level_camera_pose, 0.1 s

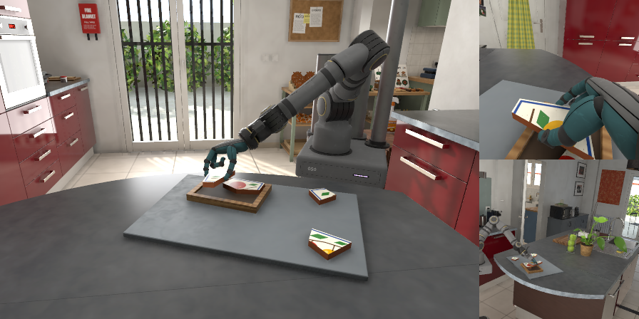R -59 325 766, -27 74 -61, -93 -4 36, 29, tips 13 10 104, 13 65 105, 5 37 53. Base. Camera 401, 0 35 94, 100 -1 0
R485581441473574439407496536029t500500500i500500500m500500500 B500500500

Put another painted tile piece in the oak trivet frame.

R483583448462575445415496553013t501510499i501490499
